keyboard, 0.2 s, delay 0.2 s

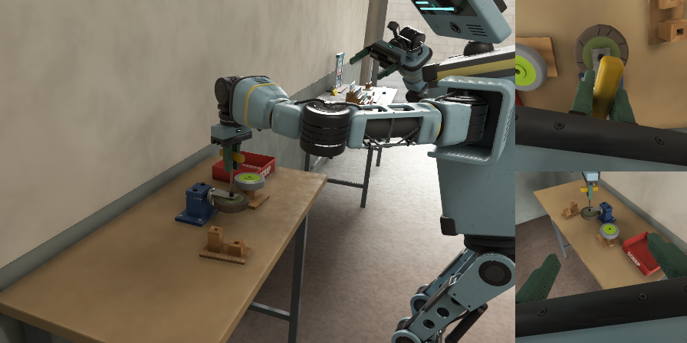R 359 177 1349, -79 41 -46, -59 -28 76, 110. L -60 409 1036, 0 100 0, -65 0 -76, 17. Base. Camera 593, 1 38 93, 100 -3 0

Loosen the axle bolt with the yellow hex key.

L> w1 x17
